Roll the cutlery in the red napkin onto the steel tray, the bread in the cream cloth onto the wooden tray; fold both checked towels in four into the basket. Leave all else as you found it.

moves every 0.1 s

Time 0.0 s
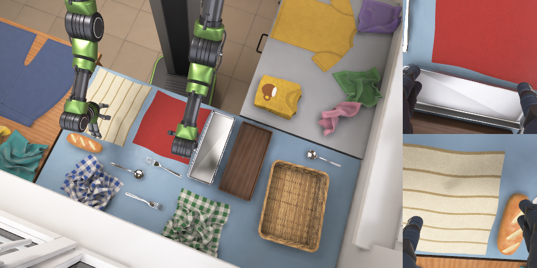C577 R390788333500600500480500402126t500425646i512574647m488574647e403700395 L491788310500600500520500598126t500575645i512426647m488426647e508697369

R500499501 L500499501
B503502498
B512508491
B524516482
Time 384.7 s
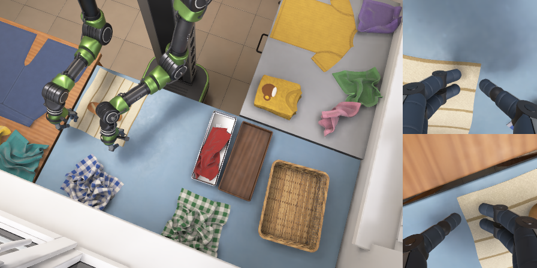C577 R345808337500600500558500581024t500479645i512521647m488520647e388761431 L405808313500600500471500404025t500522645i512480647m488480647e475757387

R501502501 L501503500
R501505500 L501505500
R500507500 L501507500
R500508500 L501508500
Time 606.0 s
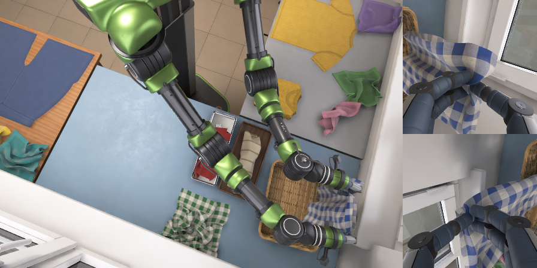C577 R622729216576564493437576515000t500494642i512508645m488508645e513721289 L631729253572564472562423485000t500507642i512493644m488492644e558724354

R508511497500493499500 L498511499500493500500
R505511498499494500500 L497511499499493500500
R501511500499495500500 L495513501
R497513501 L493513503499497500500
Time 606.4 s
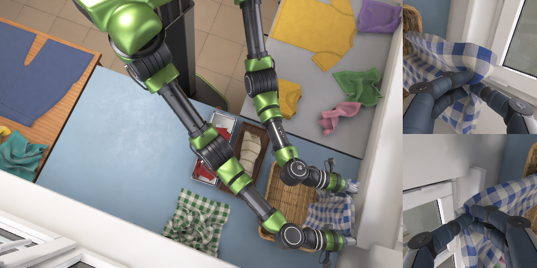C577 R624732215577564497437577511000t500494642i512508645m488508645e515716286 L630732252573564477563423489000t500507642i512493644m488492644e558720351

R493513503 L492514504
R490515505500500500500 L491515505
R487515506 L490515505500500501500
R486515506500501500500 L489515506
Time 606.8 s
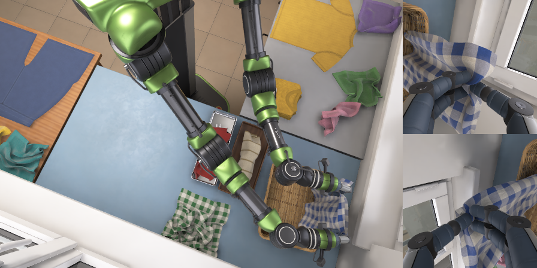C577 R621738215577564498437577510000t500494642i512508645m488508645e513718286 L627738253573564477564424490000t500507642i512493644m488492644e556722352

R486514506500501501500 L488514506501501501500
R486514506500502502500 L487514506501502502500
R485514507 L486514506
R484514508501502503500 L486514507500502503500
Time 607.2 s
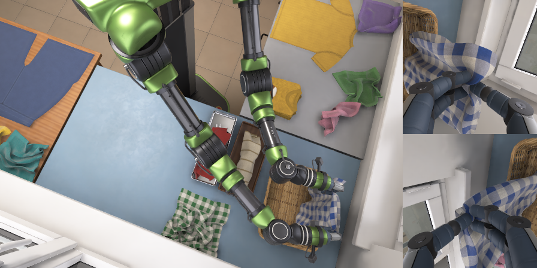C577 R617742217576565497436576511000t500494642i512508645m488508645e510724289 L624742254572565477565425489000t500507642i512493644m488492644e554725354

R484513507 L486514507500502503500i500511495
R483513507501501503500 L486513507500502503500
R483513507501501503500 L486514507500501503500
R483514507501502504500 L486514506501501503500
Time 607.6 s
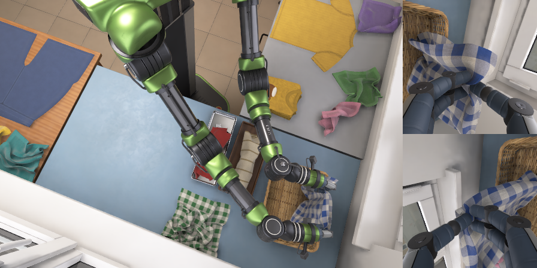C577 R611747218574568496433573513000t500494642i512508645m488508645e507730291 L619747255569568476567427487000t500507642i512493644m488492644e553729356

R484514507 L486514506501501503500
R484513507500502503500 L486514506501502503500
R484513507500502503500 L486514507500502504500
R484513507500502504500 L486513507
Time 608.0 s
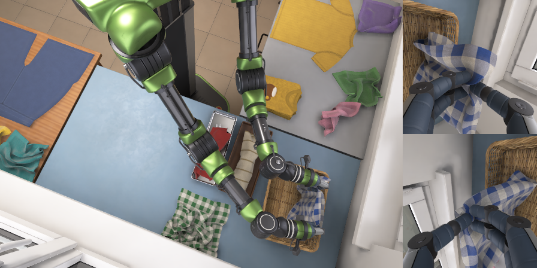C577 R606752220571570495431571515000t500494642i512508645m488508645e503735294 L614752257566570475569429485000t500507642i512493644m488492644e551732359

R484514507 L486514507500501503500
R484513507501501503500 L486513506501501503500
R484514507501501503500 L486514506501502504500
R484513507501501504500 L486514506
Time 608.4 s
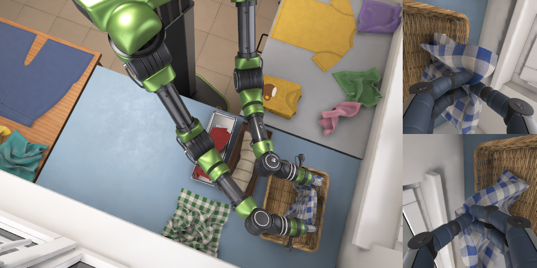C577 R602756222569572495429569516000t500494642i512508645m488508645e500739297 L610756258564573475571432484000t500507642i512493644m488492644e549735361

R483515507501502504500 L485514507501502504500
R484514507 L485514507
R483515507501501503500 L485515507501501504500
R484514506500501503500 L485515506501501504500
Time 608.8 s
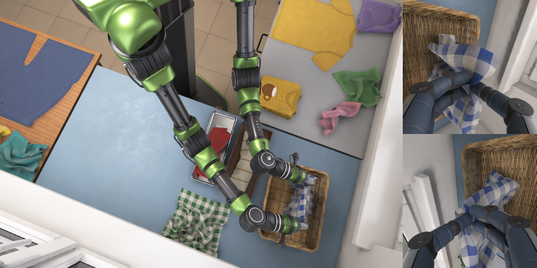C577 R597761223566575495427566518000t500494642i512508645m488508645e497742300 L606761260561575474573434482000t500507642i512492644m488492644e548737363

R483515506500501504500 L485515506
R484515506501501504500 L485515506501501503500
R484515507501501504500 L485515506500501503500m500512495
R484514507501501504500 L486514506500501504500
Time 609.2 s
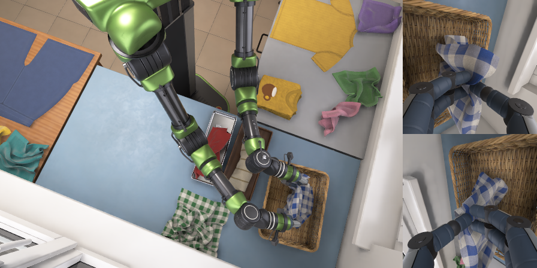C577 R592766225563577494425563520000t500494642i512508645m488508645e494745302 L601766261558577475575437481000t500507642i512492644m488492645e546739365

R484514507501501504500 L486515506500502504500
R483515507501501503500 L486515507501502504500
R483515506501502503500 L485515507501501504500t500486493
R483515506501502503500 L485515506501501504500
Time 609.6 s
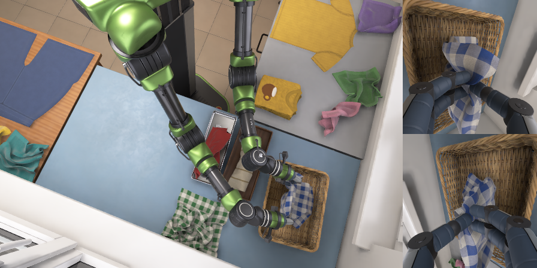C577 R586771227560580494423560522000t500494642i512508645m488508645e492748305 L596771263554580474578441479000t500507642i512492644m488492645e545741367

R484515506501501504500 L485515506501501504500
R484514506500501504500 L485515506501501503500
R485514506500501504500 L486514506501501503500
R486512506 L488512505501501503500
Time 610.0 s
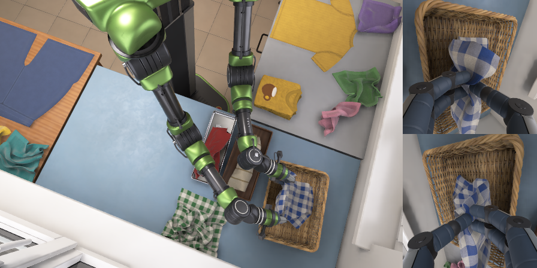C577 R581776228557582494421556523000t500494642i512508645m488508645e489750308 L591777264551582475580444477000t500507642i512492644m488492645e543743369

R490508505501501502500 L491509505
R493506504 L494506504
R496503503 L496503503
R498501502500500501500
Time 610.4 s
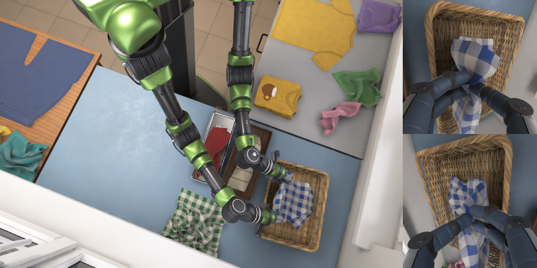C577 R579778229556583495420555524000t500494642i512508645m488508645e488751309 L589779265549583475580445477000t500507642i512492644m488492645e543744370

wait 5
R500499501
hold
hold
R501497500 L501497501
R502495500500500499500 L502495501
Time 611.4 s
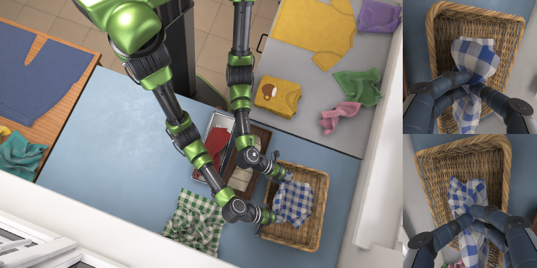C577 R578779229555583494420555524000t500494642i512508645m488508645e488751309 L589779265549583475580445476000t500507642i512492644m488492645e542744370

R505491499499500498500 L504491500499500499500
R507488499 L507487499499500498500
R509484499499500497500 L509483498499500497500
R510481498499500497500 L511481498499500497500
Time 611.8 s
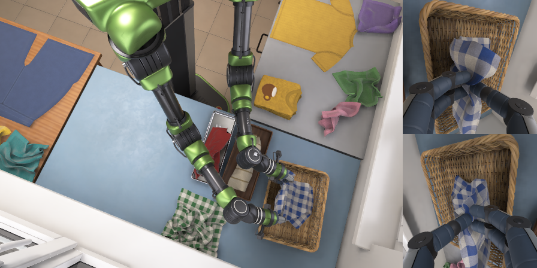C577 R580776228557582494421556523000t500494642i512508645m488508645e489751308 L591776264551582474580444477000t500507642i512492644m488492645e543743369

R511479498499500497500 L511479498499500497500
R512478497499500497500 L512478498498500497500
R512477497499500496500 L512478497498500496500
R512478497499500496500 L512478497498500496500
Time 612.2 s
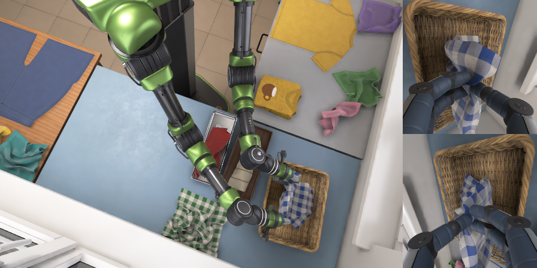C577 R584769227559580493423559523000t500494642i512508645m488508645e490749306 L594769263553580473578441478000t500507642i512492644m488492645e544742368

R511478497499500496500 L512478497499500496500
R512478497499500496500 L512478498499500496500
R511478497499500496500 L511478498499500496500
R511478498499500496500 L511478498
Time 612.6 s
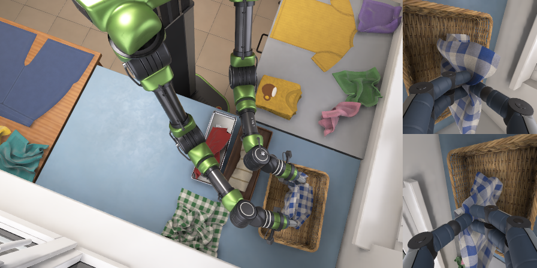C577 R587764225562578493425562522000t500494642i512508645m488508645e492747304 L598763262556578473575438478000t500507642i512492644m488492645e545741367

R510477498498500497500 L510477498499500497500
R509477498498500497500 L510477498499500497500
R508477498499500497500 L509477498499500496500
R508477498499500497500 L508478498
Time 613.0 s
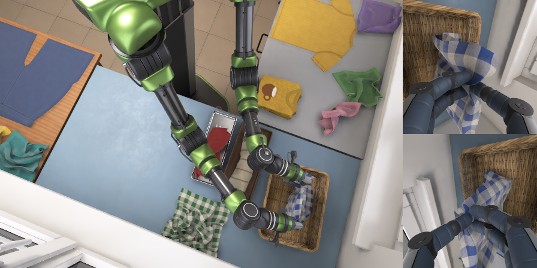C577 R591756224565575491428565521000t500494642i512508645m488508645e494745303 L601756260559576472573435479000t500507642i512492644m488492645e546740365

R508477498499500497500 L508477499499500497500
R508477499499500497500 L507477499498500497500
R507479499499500497500 L507479499498500497500
R506481500499500497500 L506481499499500497500
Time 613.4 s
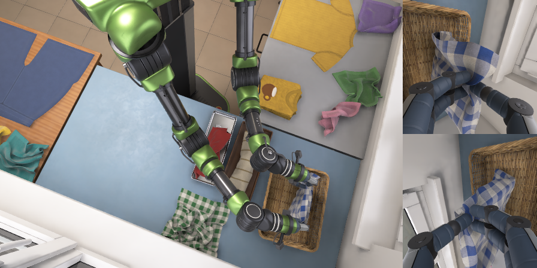C577 R593750223567573491429568521000t500494642i512508645m488508645e496744301 L604750260561574471571433479000t500507642i512492644m488492645e547738364

R505484500 L505485500
R503488500 L503489500
L502493501499501499500
hold
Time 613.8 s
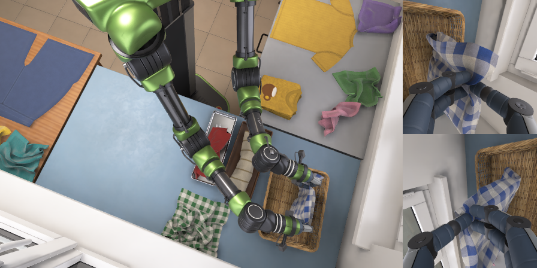C577 R595745223569572490431569520000t500494642i512508645m488508645e497742300 L605745259563572471570431480000t500507642i512492644m488492645e547737363

hold
L500499502500500500500
hold
R500499502
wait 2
R501497502500500499500 L501498501
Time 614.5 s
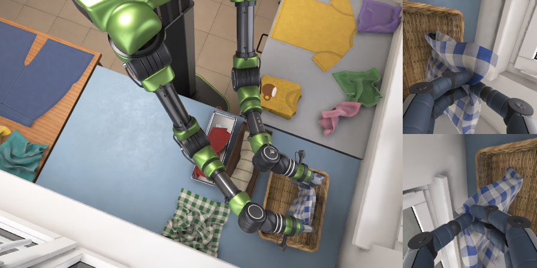C577 R595745223569572491431569520000t500494642i512508645m488508645e497742300 L605745259563572470569431479000t500507642i512492644m488492645e547737363

R503496501 L502496501500500499500
R505492500500500498500 L504492501500500498500
R508489499499500498500 L506489500499500497500
R511486499499501497500 L508486499499500497500
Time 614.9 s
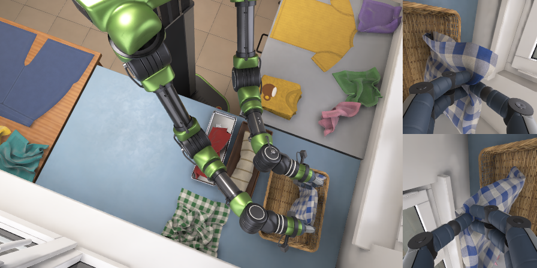C577 R596743222570570490432571520000t500494642i512508645m488508645e497742299 L607743258564571470568429480000t500507642i512492644m488492645e548737363

R513483498499501497500 L510484499499500496500
R514482498499501496500 L511483499500500496500
R514481498500500496500 L511482499500500495500
R514482498500500496500 L511482499500501496500
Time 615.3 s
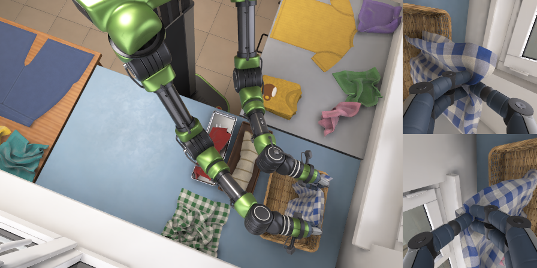C577 R601738221573568490435573521000t500494642i512508645m488508645e500739298 L610738257567568470565427480000t500507642i512492644m488492645e549735361

R515481498500501496500 L511482498499501496500
R515483498499501496500 L512482498499501496500
R516484498 L513484498499501495500
R518486497499501497500 L514487498
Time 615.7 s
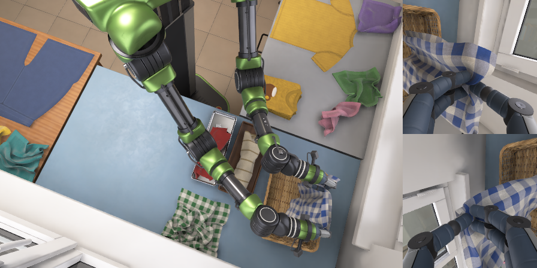C577 R605734220575565489438576521000t500494642i512508645m488508645e502737296 L613733256569565469562424480000t500507642i512492644m488492645e550734360

R520490496 L516491497499501496500
R521494495500501498500 L518493496
R522495495500501498500 L519496496499501497500
R523496495500501498500 L519496496499501497500
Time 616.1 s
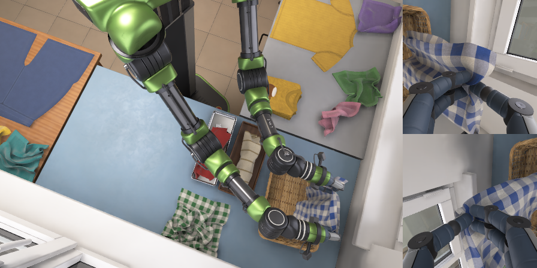C577 R613731218577563488440577521000t500494642i512508645m488508645e506732294 L620731254572562468558421479000t500507642i512492644m488492645e552732359

R523496495499501498500 L519497496
R523497495499501498500 L519498496499502498500
R523497495499502498500 L519497496499502498500
R523497495500502498500 L519497496499502497500
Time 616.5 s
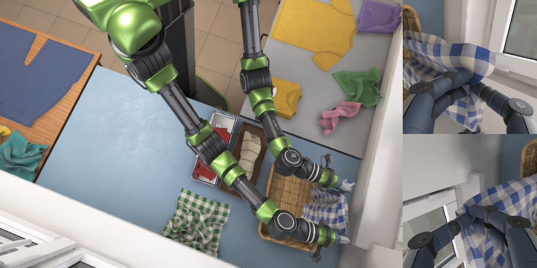C577 R620731215578561487442579521000t500494642i512508645m488508645e511727292 L626731252573560466556420479000t500507642i512492644m488492645e555730358

R523497495500501498500 L520496496
R523496495500501498500 L520497496499501497500
R523497495500501498500 L519498495
R521497495500501498500 L518498496500501498500
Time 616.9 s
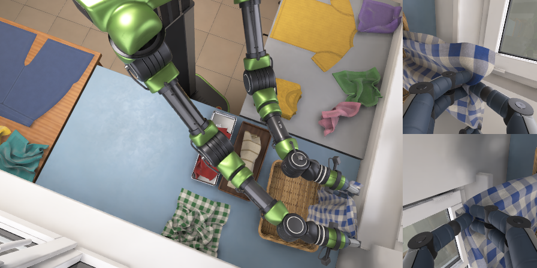C577 R627730213579560487444579522000t500494642i512508645m488508645e515720290 L631730251574558465554418479000t500507642i512492644m488492645e558728356

R519497496499501498500 L516497497499502498500
R514497498 L512498499
R510497500 L508498499
hold
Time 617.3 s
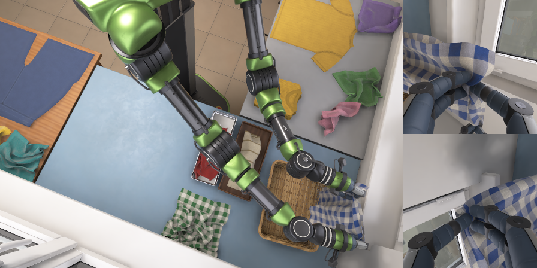C577 R632730212580558486445581522000t500494642i512508645m488508645e519714288 L636730249574556464552418479000t500507642i512492644m488492645e560726356

R502498501500501500500
hold
R499499502
hold
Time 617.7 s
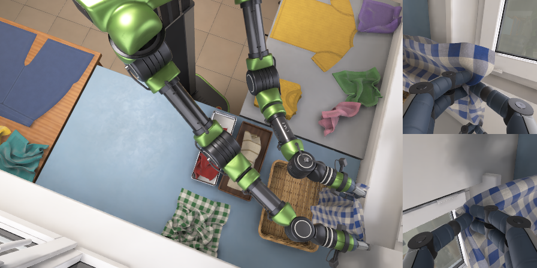C577 R633730211580558485445581523000t500494642i512508645m488508645e520712288 L636730249574556464552417479000t500507642i512492644m488492645e561726355

hold
hold
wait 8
R498499503 L499500503
R496501504 L498502503
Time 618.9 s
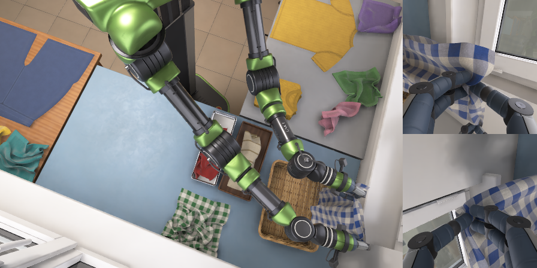C577 R633730211580558485445581523000t500494642i512508645m488508645e519713288 L636730249574556464552417479000t500507642i512492644m488492645e561726355

R493505504 L495505504501499500500
R490508505500500501500 L493508505
R487510506500499501500 L490511506501499501500
R484512507500499502500 L488513506501499502500
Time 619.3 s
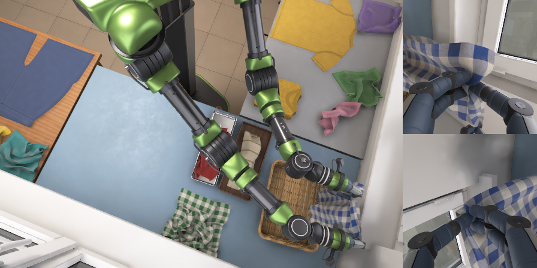C577 R631732212579559485444580522000t500494642i512508645m488508645e518716289 L634732250574557465553418478000t500507642i512492644m488492645e560727356

R482511507 L486513507500499503500
R480510508500500502500 L485511507500499503500
R479508508500500502500 L484509507500499503500
R477507508500500503500 L483507508500499503500
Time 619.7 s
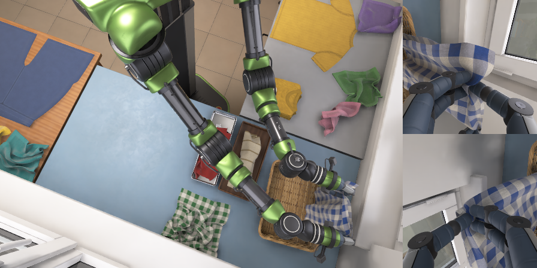C577 R625736214578561486443579522000t500494642i512508645m488508645e514723291 L630736251573559466555419479000t500507642i512492644m488492645e558729357

R477507508500499503500 L483507508500499503500
R477506508 L482507508500499503500
R477506508499499502500 L482506507500500503500
R477506509500499503500 L483506507500500503500
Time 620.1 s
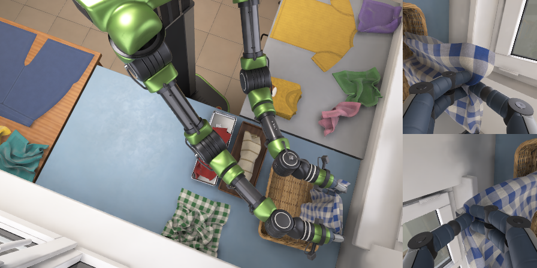C577 R618739216577563486441577522000t500494642i512508645m488508645e509730293 L624739253571562466558421479000t500507642i512492644m488492645e555732359

R478505508 L483506507500499503500
R479505508500499503500 L484505507500499504500
R480505507500499503500 L484504507500499504500
R480504507500499503500 L484505507501499504500
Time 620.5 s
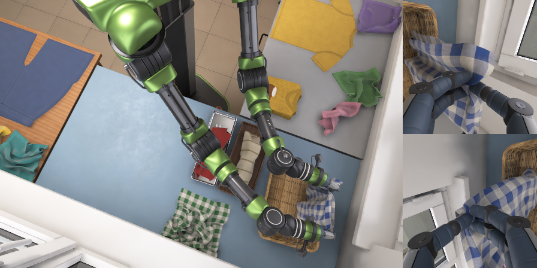C577 R611741218575565487438576521000t500494642i512508645m488508645e505734296 L619741255569564467561424479000t500507642i512492644m488492645e553734360

R480505507500499503500 L484505506500499504500
R480504508500499503500 L484505506500499504500
R480505508500499503500 L484504506500499504500
R480504507500499503500 L484504506
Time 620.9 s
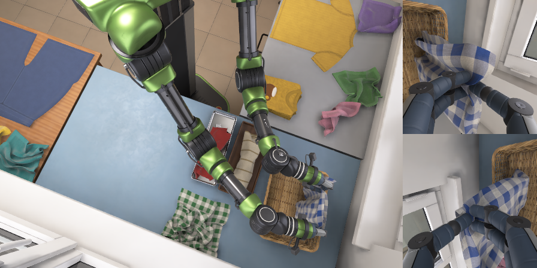C577 R605743220573567488435574520000t500494642i512508645m488508645e502738297 L614743256567567468565426480000t500507642i512492644m488492645e551735361

R481505507500499504500 L485505507501499504500
R482507507 L485507507
R483510507500500504500 L486510506501500504500
R484513506501500504500 L486513506501500504500
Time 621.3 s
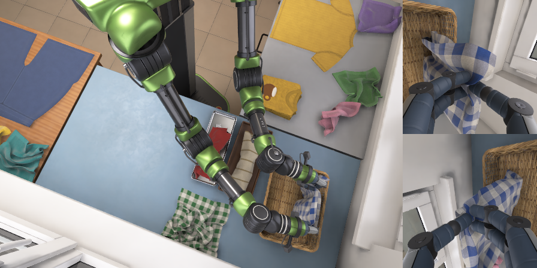C577 R599745221571570488433571520000t500494642i512508645m488508645e498741299 L609745258564570469567429480000t500507642i512492644m488492645e549737363

R485515506501500504500 L486515505501500504500
R486517506501500503500 L486517506501499504500
R486519506501499503500 L486519506501500504500
R486519505501499504500 L486520506501500504500
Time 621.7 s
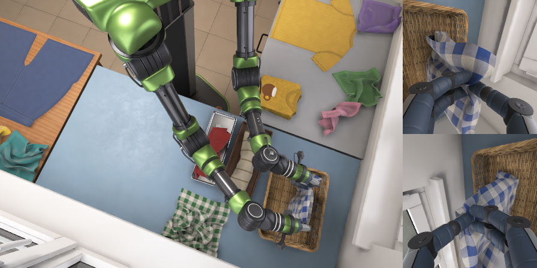C577 R595750223568572489430569521000t500494642i512508645m488508645e496744301 L606750259562573470570432479000t500507642i512492644m488492645e547738364

R486519505501500504500 L487520506501500504500
R487519506501500504500 L487519505
R487519506502500504500 L487519505501500503500
R487519505 L486519505501500503500
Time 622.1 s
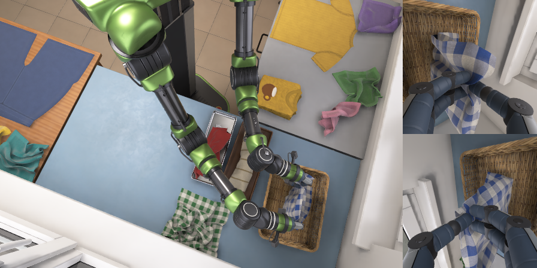C577 R590756224565575490428566521000t500494642i512508645m488508645e494746303 L601756260559575471573435478000t500507642i512492644m488492645e546740365

R486520505502500504500 L486519506501500504500
R486520505501500504500 L486520506501500504500
R486519505501500504500 L487520506502499504500
R486519506501500504500 L487520505502499504500
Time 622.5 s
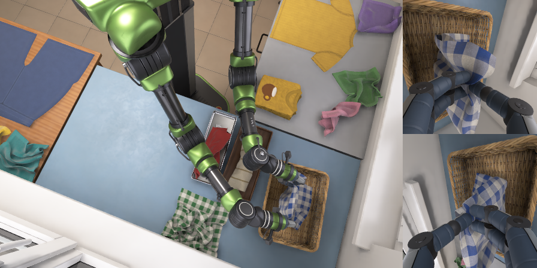C577 R585763225562578492425562523000t500495642i512508645m488508645e491748305 L596764261556578472575438477000t500507642i512492645m488492645e544741367

R486519506 L487519505501500504500
R487519506501499503500 L486519505501500504500
R487520505501499504500 L486519506501500504500
R487520505502500504500 L487519506501500504500
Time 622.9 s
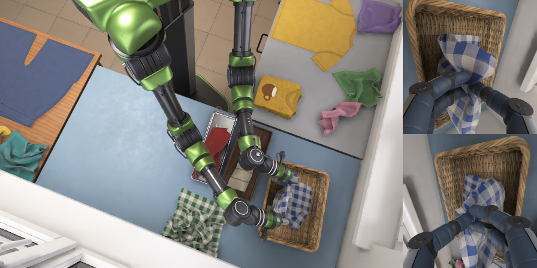C577 R582769226559580493423559523000t500495642i512508645m488508645e489750307 L593769262553581473578441477000t500507642i512492645m488492645e543742368

R487518505501500504500 L488518506501500503500
R489515505501500503500 L489516505501500503500
R491511504 L491512504
R494508503 L494508503
